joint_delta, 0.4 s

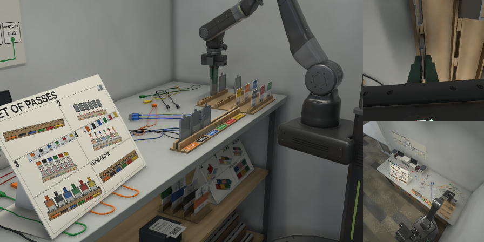R joints -14 38 83 0 59 88, 572 57 989, 0 0 -100, -96 -27 0, 6. Torso joints 493. Base. Camera -723 1481 1413, 69 -65 -31, -69 -73 0

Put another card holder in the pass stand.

R434432545498521584494 B500500500
